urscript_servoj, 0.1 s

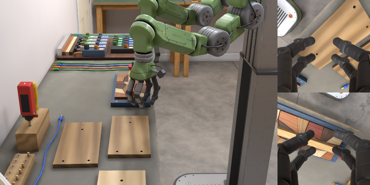R joints -36 -31 83 61 119 149 42, 375 20 161, 0 0 -100, -40 92 0, 32, tips 18 -24 146, 18 24 146, -18 24 146, -18 -24 146. L joints 31 -26 76 63 59 -146 -107, 403 392 140, 0 0 -100, 70 71 0, 32, tips 18 24 146, 18 -24 147, -18 -24 147, -18 24 147. Torso joints 808. Base. Camera 424 1557 679, 0 -92 -40, -100 0 0
servoj([-0.6361, -0.5352, 1.4498, 1.0621, 2.0803, 2.5973, 0.7342]) # right
rq_move(191) # right
set_thumb([0.018, -0.024, 0.146]) # right
set_index([0.018, 0.024, 0.146]) # right
set_middle([-0.018, 0.024, 0.146]) # right
set_ring([-0.018, -0.024, 0.146]) # right
servoj([0.5409, -0.4529, 1.3189, 1.0909, 1.0215, -2.5464, -1.8727]) # left
rq_move(191) # left
set_thumb([0.018, 0.024, 0.146]) # left
set_index([0.018, -0.024, 0.147]) # left
set_middle([-0.018, -0.024, 0.147]) # left
set_ring([-0.018, 0.024, 0.147]) # left
set_torso([0.808])
set_base([0.000, 0.000, 0.0000])

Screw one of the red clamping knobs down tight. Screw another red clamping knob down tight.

halt
